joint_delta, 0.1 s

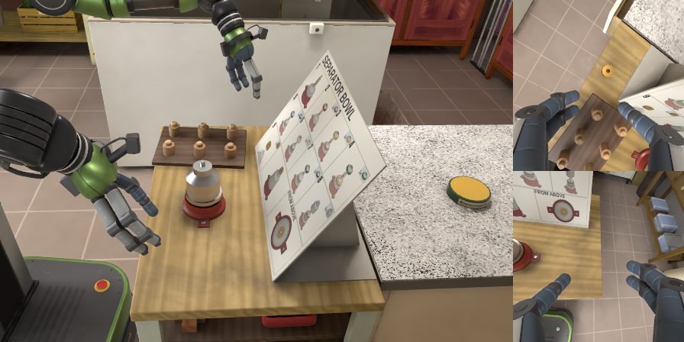R joints 19 -14 112 39 -87 44, 476 -267 163, 61 -8 -79, 19 -95 24, 79, tips 0 -49 145, 12 48 147, -12 47 147. L joints 12 7 87 42 -68 101, 594 258 131, 24 2 -97, 55 -82 12, 54, tips 0 37 145, 12 -35 147, -12 -35 147. Torso joints 778. Base. Camera 647 -744 651, -2 79 -61, 100 5 4

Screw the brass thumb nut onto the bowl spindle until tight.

R560523498469457470501t500499500i500501500m500500500 L484534452456560627501t500500500i500500500m500500500 B500500500
